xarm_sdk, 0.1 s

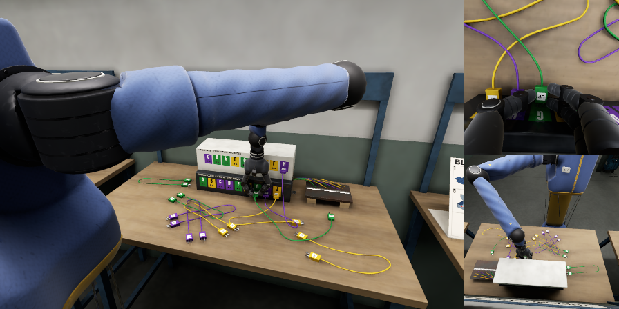R 797 -362 56, 6 2 -100, -1 100 2, 19, tips 0 -22 176, 15 20 178, -15 20 178. Base. Camera -222 -562 667, 88 27 -38, 29 -96 -2
arm.set_servo_cartesian([796.7, -361.5, 55.7, 179.1, 3.4, -179.6])
arm.set_gripper_position(104)
arm.move_thumb(0.0, -21.5, 175.8)
arm.move_index(15.2, 19.7, 177.6)
arm.move_middle(-15.2, 19.5, 177.8)
base.move(0.0, 0.0, 0.0)

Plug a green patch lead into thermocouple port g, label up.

arm.set_servo_cartesian([802.2, -362.1, 56.2, 179.1, 3.6, -179.7])
arm.set_gripper_position(23)
arm.move_thumb(0.0, -10.0, 171.3)
arm.move_index(15.2, 10.7, 174.6)
arm.move_middle(-15.2, 10.0, 174.8)
